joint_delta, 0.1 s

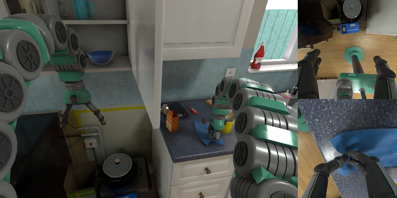R joints 9 15 6 15 -8 25 -12, 691 -409 926, 4 0 -100, 100 -7 4, 0, tips 0 -6 143, 12 6 144, -12 7 145. L joints -1 6 1 15 -1 34 90, 559 214 1161, 0 0 -100, 0 -100 0, 126, tips 0 75 145, 12 -74 147, -12 -74 147. Camera 41 -6 1521, 89 -6 -46, -7 -100 0

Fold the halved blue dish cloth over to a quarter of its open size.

R497503499490503511498501t500516491i500488494m500486494
